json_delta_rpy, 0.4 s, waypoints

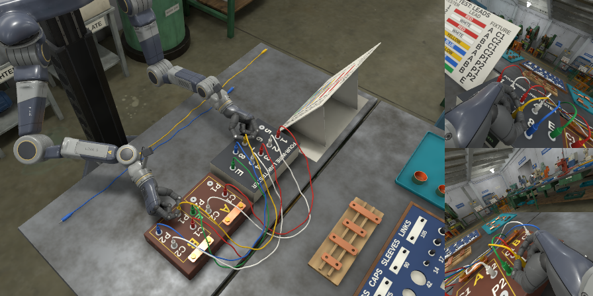R 693 -187 79, 77 45 -46, 53 -85 6, 0, tips 19 36 106, 19 57 108, 6 45 63, -10 44 56, -22 42 51. L 677 139 102, 64 -61 -47, -69 -72 -1, 0, tips 19 -35 106, 21 -57 107, 6 -45 63, -10 -44 56, -22 -42 51. Base. Camera 1149 -499 1058, -42 46 -78, 74 67 -1

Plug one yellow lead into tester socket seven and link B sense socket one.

{"right": {"position": {"x": -4.0, "y": -4.0, "z": -4.1}, "rotation": {"roll": -2.1, "pitch": -0.1, "yaw": 0.4}, "thumb": {"thumb_x": 1.6, "thumb_y": 19.0, "thumb_z": -10.9}, "index": {"index_x": 3.5, "index_y": -18.2, "index_z": -13.7}, "middle": {"middle_x": 0.0, "middle_y": -0.6, "middle_z": -0.2}, "ring": {"ring_x": -0.3, "ring_y": -0.1, "ring_z": -0.7}, "little": {"little_x": 0.1, "little_y": -0.1, "little_z": 0.1}}, "left": {"position": {"x": -4.3, "y": 5.0, "z": -3.0}, "rotation": {"roll": 1.0, "pitch": 0.1, "yaw": -0.3}, "thumb": {"thumb_x": 1.1, "thumb_y": -19.1, "thumb_z": -10.8}, "index": {"index_x": 1.6, "index_y": 17.8, "index_z": -13.1}, "middle": {"middle_x": 0.0, "middle_y": 0.0, "middle_z": 0.2}, "ring": {"ring_x": -0.1, "ring_y": -0.1, "ring_z": 0.0}, "little": {"little_x": 0.5, "little_y": 0.0, "little_z": 0.0}}}
